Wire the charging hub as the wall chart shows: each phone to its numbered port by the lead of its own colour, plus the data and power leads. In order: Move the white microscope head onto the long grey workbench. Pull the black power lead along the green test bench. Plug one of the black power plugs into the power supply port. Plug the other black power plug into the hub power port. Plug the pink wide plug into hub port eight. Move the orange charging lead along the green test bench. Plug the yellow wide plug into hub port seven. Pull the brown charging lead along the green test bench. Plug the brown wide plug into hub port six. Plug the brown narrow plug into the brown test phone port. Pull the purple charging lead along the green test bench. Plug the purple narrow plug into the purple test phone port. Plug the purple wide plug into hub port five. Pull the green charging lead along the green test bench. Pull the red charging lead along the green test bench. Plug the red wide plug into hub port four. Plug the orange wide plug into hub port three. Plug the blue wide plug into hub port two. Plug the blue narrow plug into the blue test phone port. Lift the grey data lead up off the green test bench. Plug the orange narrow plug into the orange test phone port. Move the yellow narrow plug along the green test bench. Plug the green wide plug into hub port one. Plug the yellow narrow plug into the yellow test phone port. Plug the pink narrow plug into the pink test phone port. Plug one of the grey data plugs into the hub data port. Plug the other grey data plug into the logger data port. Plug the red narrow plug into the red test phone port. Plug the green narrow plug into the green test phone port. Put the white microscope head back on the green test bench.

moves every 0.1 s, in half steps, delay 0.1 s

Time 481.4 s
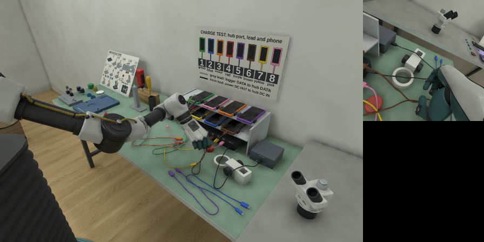C532 R514649434516598513562500421005t517533606i518562608m506543574r490541566l479539560e438594385

B503552480
B502542484
B501532488
B501519493
hold
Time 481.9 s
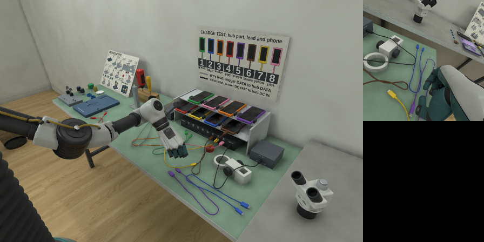C532 R492648423517598512556500417005t517533606i518562608m506543574r490541566l479539560e413594379

hold
hold
hold
hold
hold
